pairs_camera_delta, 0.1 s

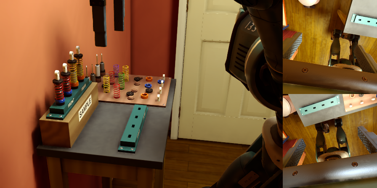R 20 -302 921, -1 90 43, 21 -42 88, 110. L -61 -124 627, -1 90 43, 21 -42 88, 110. Base. Camera 547, 1 -90 -43

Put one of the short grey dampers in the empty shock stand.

R: position x=+0 y=+0 z=+0 | L: position x=+0 y=+0 z=+0 rotation rx=-0.1 ry=+0.0 rz=+0.0 | base forward=+18 left=+14 turn_left=+1.0
